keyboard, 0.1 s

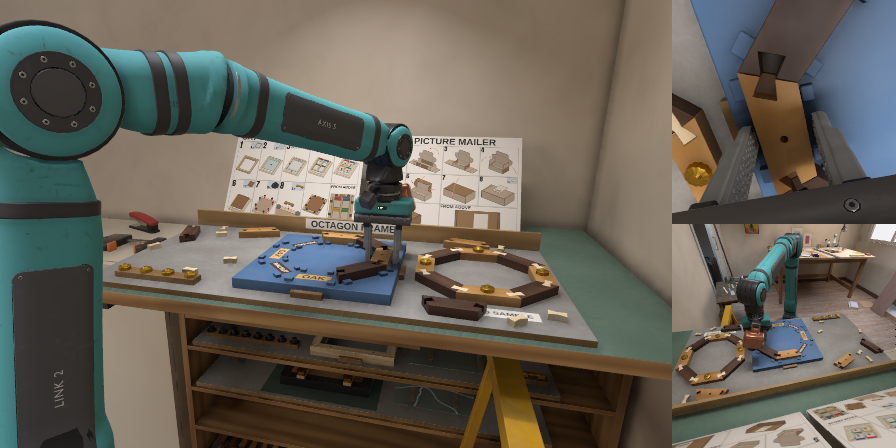R 96 289 813, 0 100 0, -97 0 24, 45. Base. Camera 338, 0 26 96, 100 -1 0

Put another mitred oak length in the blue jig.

> z5
